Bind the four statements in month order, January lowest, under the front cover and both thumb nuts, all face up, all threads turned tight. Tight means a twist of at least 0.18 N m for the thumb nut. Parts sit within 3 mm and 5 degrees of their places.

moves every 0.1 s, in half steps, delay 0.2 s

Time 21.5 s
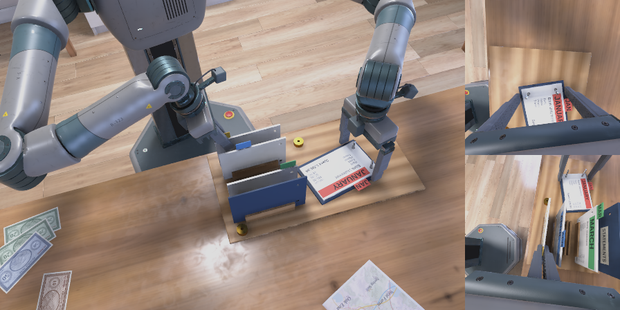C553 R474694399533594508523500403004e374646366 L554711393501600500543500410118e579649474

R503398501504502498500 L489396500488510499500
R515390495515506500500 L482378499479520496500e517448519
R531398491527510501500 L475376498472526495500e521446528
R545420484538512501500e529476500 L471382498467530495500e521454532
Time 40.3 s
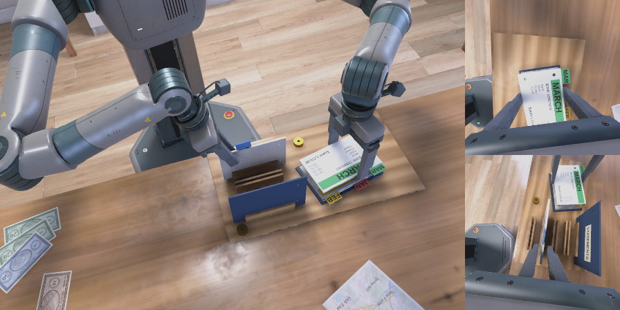C553 R477693389533594507522500403024e373646366 L545704389500600500543500410104e576647468

L498512501
L498508501
hold
hold
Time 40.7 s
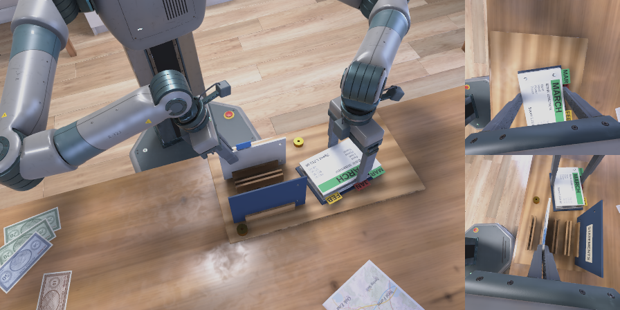C553 R477694389533594508522500403004e373647366 L545708389500600500543500410104e575649468

hold
L498498501
L498500501500500500514
hold
hold
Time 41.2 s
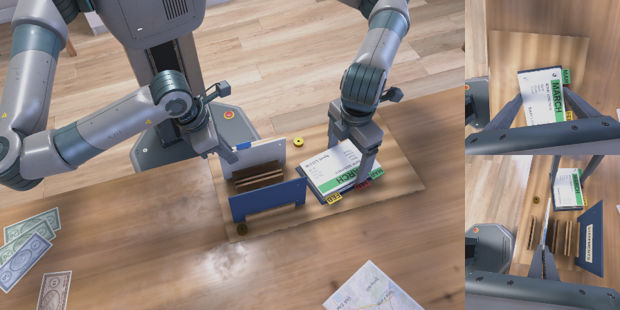C553 R477694389533594508522500403004e373647366 L545708389500600500543500410104e575649468

hold
R498498501 L498494501
R498484501 L498480501e499486494
R498462501 L498458501500500500510
R500426500 L496424502495504498500
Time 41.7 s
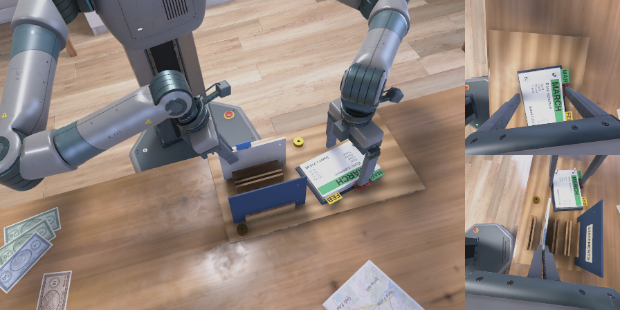C553 R477694389533594508522500403004e373647366 L545708389500600500543500410118e575650468

R503398501504502498500 L495396502488510497500
R515388500515506500500e525438493 L493380503479520496500
R529398500527510501500 L492380506472526495500
R543420498538512503500 L489388505467532495500
